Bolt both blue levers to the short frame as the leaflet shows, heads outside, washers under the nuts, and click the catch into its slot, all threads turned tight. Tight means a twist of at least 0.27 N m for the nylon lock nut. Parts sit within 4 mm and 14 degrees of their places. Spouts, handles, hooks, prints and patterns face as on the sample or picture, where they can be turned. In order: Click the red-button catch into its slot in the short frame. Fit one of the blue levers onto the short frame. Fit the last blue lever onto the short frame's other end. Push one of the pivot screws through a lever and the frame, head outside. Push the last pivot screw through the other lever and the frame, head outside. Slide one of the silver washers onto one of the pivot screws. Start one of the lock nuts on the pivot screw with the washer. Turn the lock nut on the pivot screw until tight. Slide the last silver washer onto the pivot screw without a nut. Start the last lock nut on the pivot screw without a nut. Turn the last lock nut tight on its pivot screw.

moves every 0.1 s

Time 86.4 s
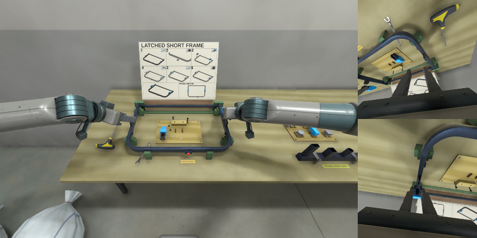C545 R562629392500574567400500499024e640564313 L446617375527574562408501539041e351557296 E500545

R500511498 L530517501499489501500
R501513499499501501500 L540522502499485501500
R501513499e497504502 L547521502499482501500
R501513499 L550518502500480501500
R500510497 L550514502501481500500
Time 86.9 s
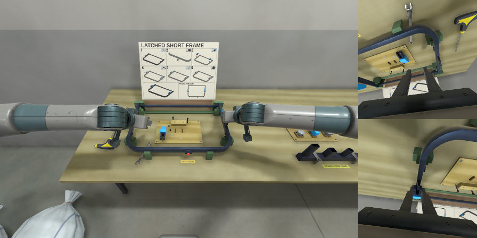C545 R562635391500575566400499501024e639566313 L463626376511575565401500517041e369566316 E500545

R499508496 L548514501501482500500
R499504496 L541521501501487500500
L533529500501491500500
R499500497 L523531500501495500500
L515525500501497500500
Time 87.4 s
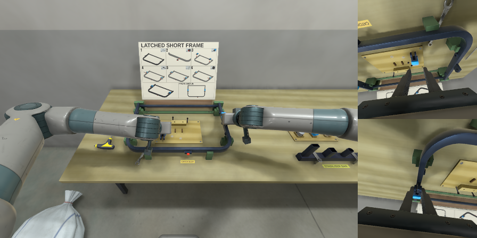C545 R562636391500575566400499501024e639567313 L478636377500574567400500500041e393578330 E500545

L508515500
hold
L501501499
L500499498500500500500
hold
hold
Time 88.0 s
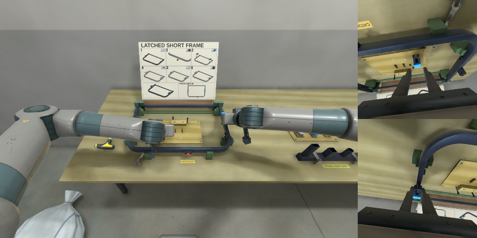C545 R562636391500575567400499501024e639567313 L480639377500574567400500500041e396581331 E500545

R499499498499500500514 L499503499
R499499497 L499509499
R499494495 L498518499
R500488492 L498525499
R500477485 L499527499
